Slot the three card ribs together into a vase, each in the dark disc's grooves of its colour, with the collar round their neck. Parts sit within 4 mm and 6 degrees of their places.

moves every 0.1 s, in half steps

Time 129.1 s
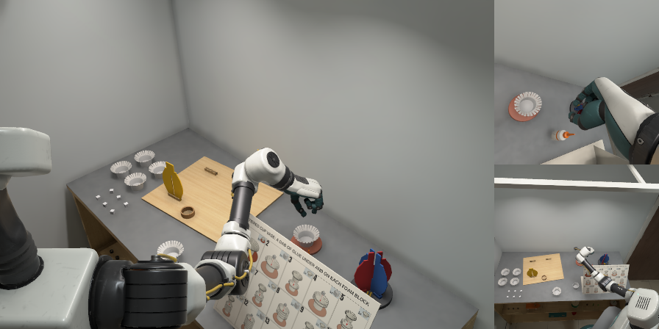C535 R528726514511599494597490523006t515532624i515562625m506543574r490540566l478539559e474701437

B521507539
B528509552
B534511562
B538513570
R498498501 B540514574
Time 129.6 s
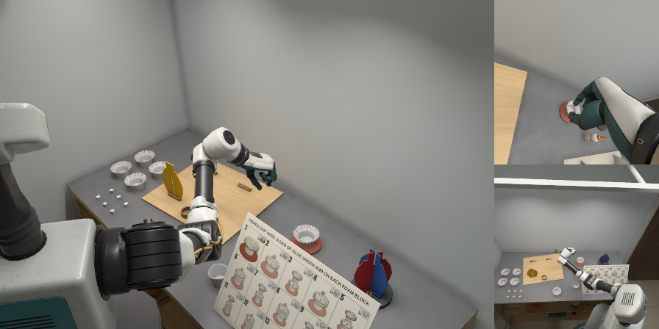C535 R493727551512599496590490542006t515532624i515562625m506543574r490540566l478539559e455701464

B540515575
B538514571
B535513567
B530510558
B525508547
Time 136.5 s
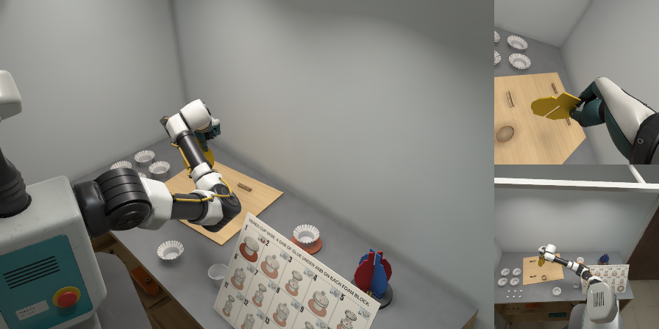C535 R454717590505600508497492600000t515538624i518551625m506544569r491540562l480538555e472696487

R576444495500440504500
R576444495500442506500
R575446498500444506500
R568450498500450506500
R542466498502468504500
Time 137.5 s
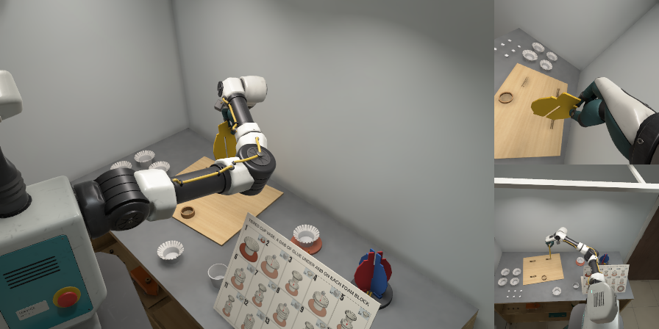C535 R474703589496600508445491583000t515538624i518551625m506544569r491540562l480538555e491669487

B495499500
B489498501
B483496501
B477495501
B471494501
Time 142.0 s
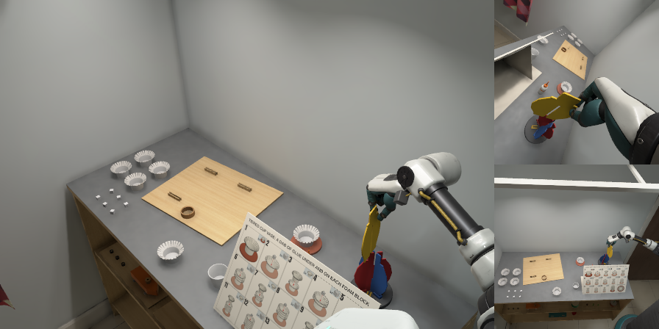C535 R568703481495600507430491571000t515538624i518551625m506544569r491540562l480538555e601669383

B472468528
B472468528
B472468528
B473469527
B474470527
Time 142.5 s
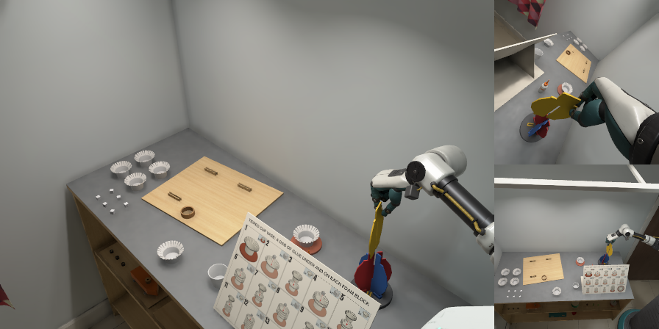C535 R571703485494600507423491564000t515538624i518551625m506544569r491540562l480538555e614669391

B475472526
B477474523
B478475521
B481478519
B484482516
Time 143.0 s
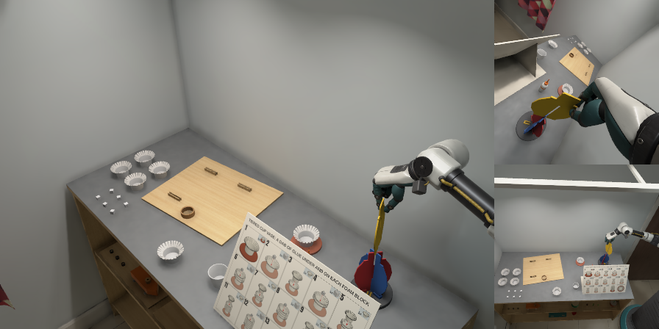C535 R573703488493600506418491557000t515538624i518551625m506544569r491540562l480538555e624669398

B486485513
B489489510
B493492507
B497496504
hold
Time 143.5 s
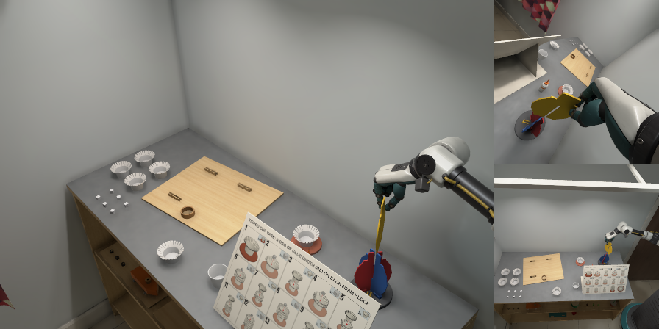C535 R573703489493600506417491555000t515538624i518551625m506544569r491540562l480538555e628669401

hold
hold
hold
hold
hold
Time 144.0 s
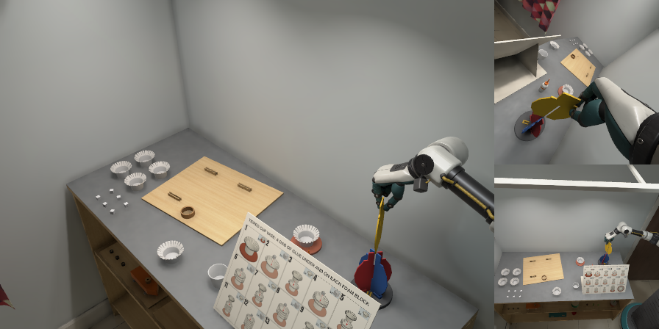C535 R573703489493600506417491555000t515538624i518551625m506544569r491540562l480538555e627669401

R501502497500502500500
R499506498
R499508498501504502500
R501508497
R503506497501504502500
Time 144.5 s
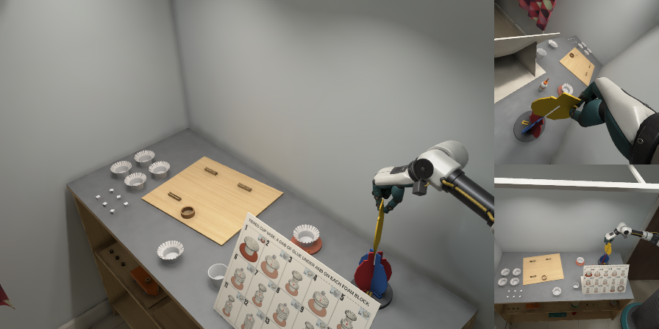C535 R573705490492600506418490557000t515538624i518551625m506544569r491540562l480538555e628670401

R501508497499504503500
R500508500
R500508500499504503500
R499508498
R501508497
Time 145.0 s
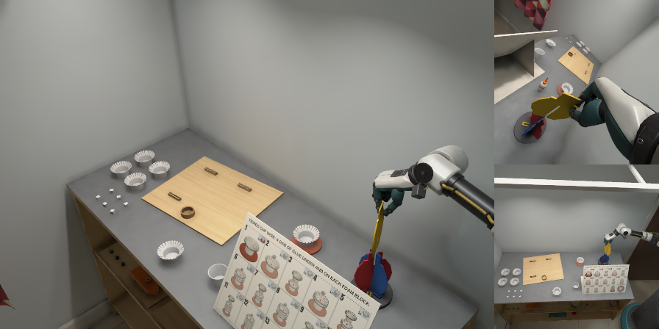C535 R573708490491599506420489559000t515538624i518551625m506544569r491540562l480538555e628671400

R500508496
R500508496
R500508496
R500508496
R498508496
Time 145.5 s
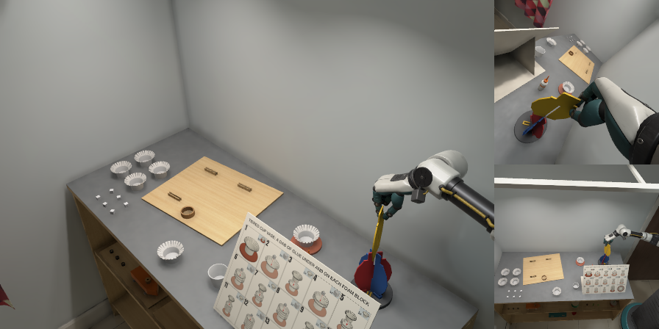C535 R573711490491599506420489559000t515538624i518551625m506544569r491540562l480538555e628672400

R498506496
R498502496
hold
R500498496
hold
hold
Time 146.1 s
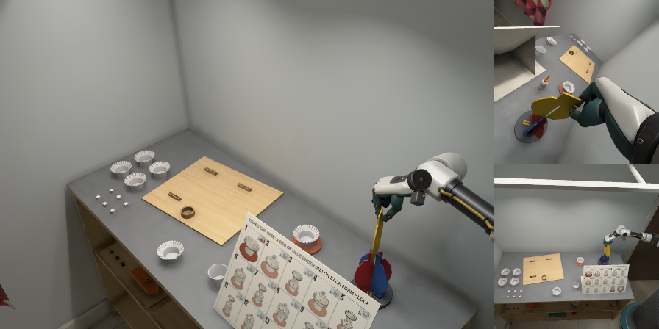C535 R573713490491599506420489559000t515538624i518551625m506544569r491540562l480538555e628673400

R500502496
R501514497500502500500
R501526497
R499530498
R499532498
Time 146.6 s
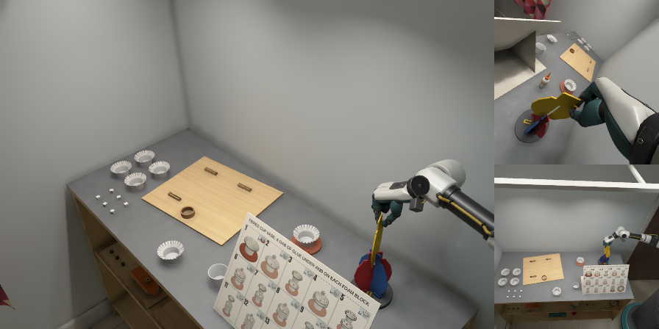C535 R574718490491599506421489560000t515538624i518551625m506544569r491540562l480538555e627675399

R498536496
R500540496
R500542496
R500542496
R498542494
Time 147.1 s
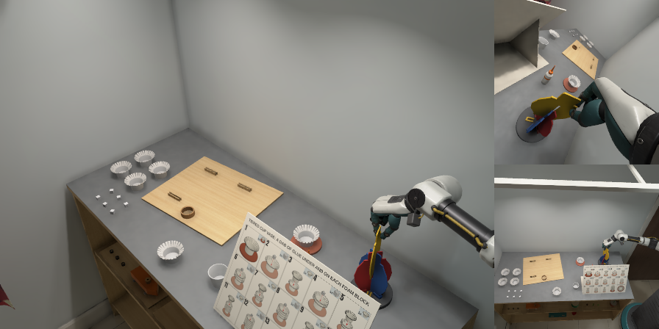C535 R574730490491599506421489560000t515538624i518551625m506544569r491540562l480538555e624681398

R498540494
R498540496
R501536497
R498534496
R498528496
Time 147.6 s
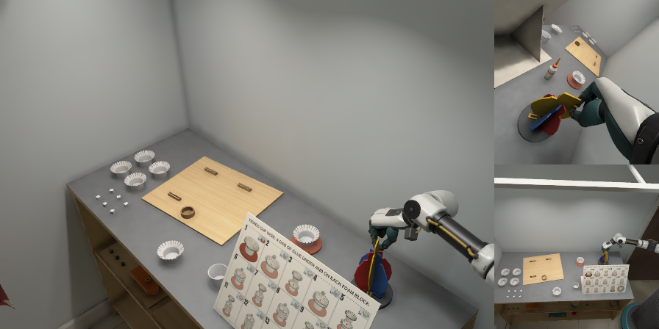C535 R573740490491599506421489560000t515538624i518551625m506544569r491540562l480538555e620686397

R498526494
R500516496
R500508496
hold
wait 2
R500498496
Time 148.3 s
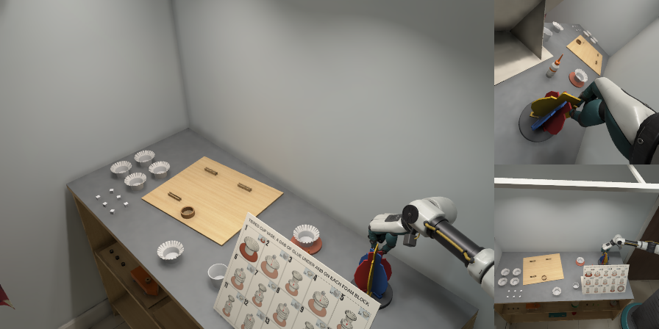C535 R573744490491599506421489560000t515538624i518551625m506544569r491540562l480538555e618689397

R500502496
R498506496
R498506496
R498506496
R500506496
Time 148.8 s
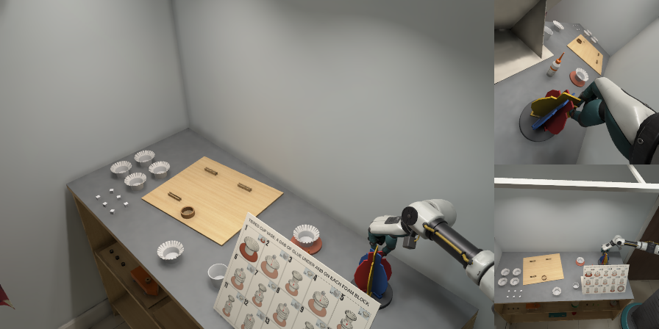C535 R573746490491599506421489560000t515538624i518551625m506544569r491540562l480538555e617689397

R498506496
R500506496
R500504496
hold
hold
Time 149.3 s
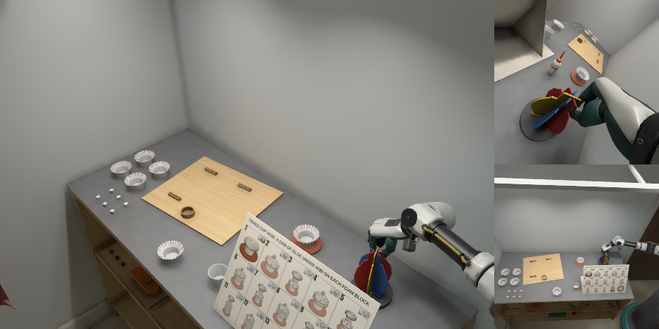C535 R573748490491599506421489560000t515538624i518551626m506544569r491540562l480538555e616690397

R498496496
hold
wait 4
Rt501505498i501495498l500500499
Rt500501500i500499500l500500499
Rt500498500i500502500l500500501
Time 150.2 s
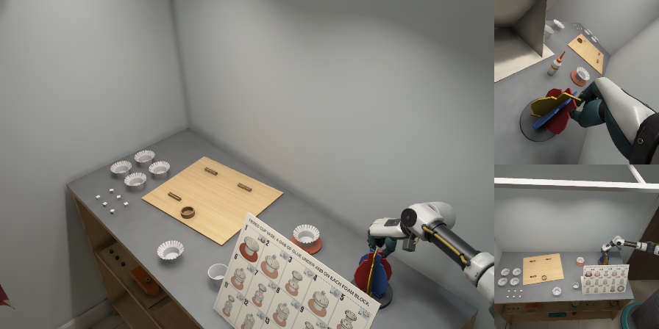C535 R573748490491599506421489560000t515537624i518551626m506544569r491540562l480538555e616690397

Rt500496500i499504500l500500501
Rt500492500i499510500m500500501r500500501l500500501
Ri498510500m500500503r500500502l500500501
Rt500498500i498506500m500500504l500501503
Rt500502500i499502500m500500502r500500502
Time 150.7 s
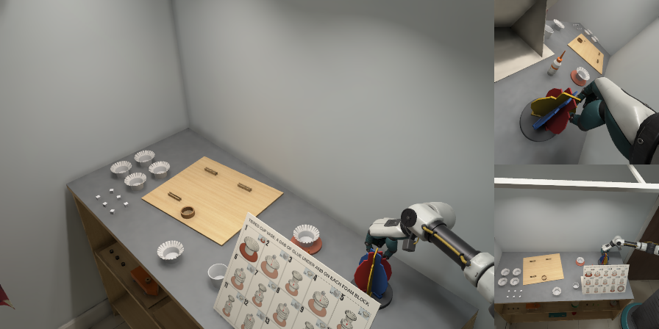C535 R573748490491599506421489560008t515530624i516562626m507543572r491540563l479538557e616690397

R502482499m500500502r500500502l500501503
R505456507
R509426511r499500502
R506404510
R496394500499504498500m500500501
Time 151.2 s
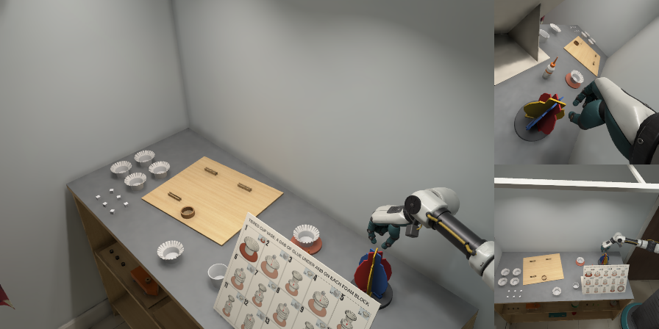C535 R575736492491599506421489560005t515532624i516562626m507543574r490540566l479539560e619685399

R477396481495512493500
R463408468491520489500
R456422462490526487500
R461440468492522490500
R477468481496512495500
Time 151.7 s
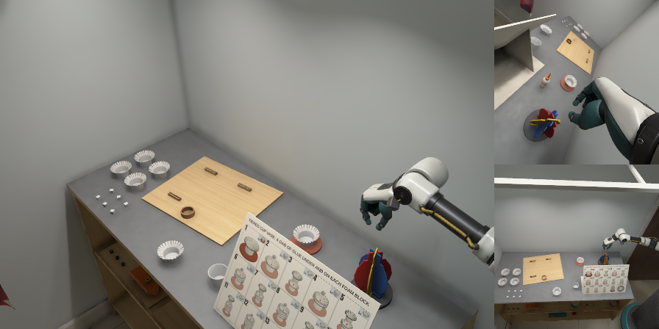C535 R567715486499600501431499572005t515532624i516562626m507543574r490540566l479539560e622680399

hold
hold
hold
hold
B504504497
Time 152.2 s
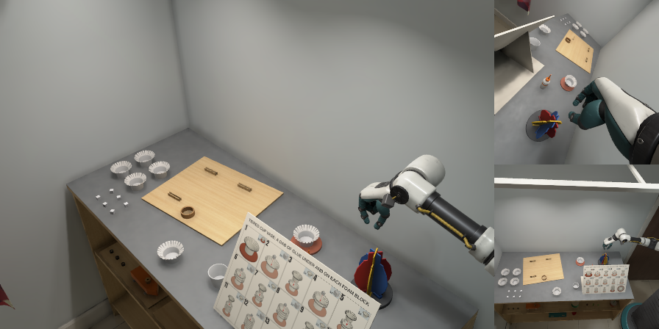C535 R566714486500600500432500573005t515532624i516562626m507543574r490540566l479539560e622681400

B511511492
B520519486
B529527481
B536533477
B542539473
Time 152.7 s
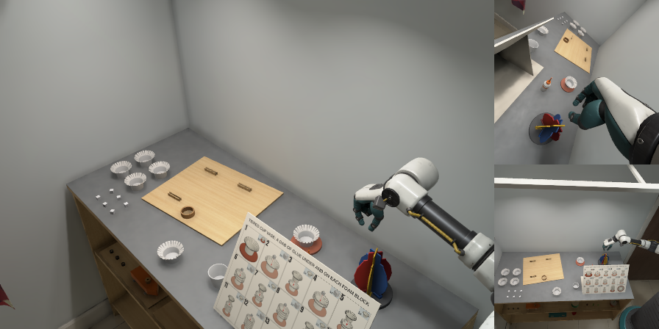C535 R561714484500600500436500577005t515532624i516562626m507543574r490540566l479539560e611681395

B546542470
B548544468
B549544467
B547543468
B544540470
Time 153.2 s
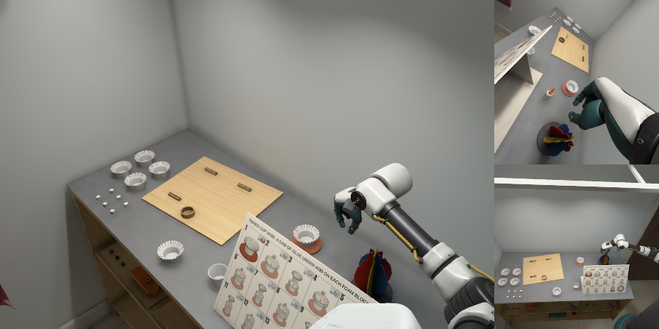C535 R549714482500600500445500584005t515532624i516562626m507543574r490540566l479539560e589681388

B540536473
B534531477
B527525482
B518517488
B509509494
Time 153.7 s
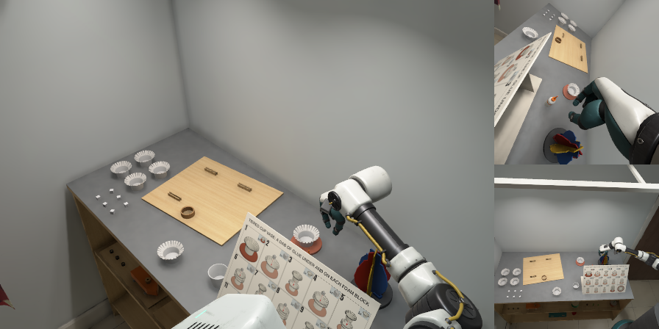C535 R540714483500600500452500588005t515532624i516562626m507543574r490540566l479539560e574680385

B504503498
B504500501
B509500502
B514501502
B520502503
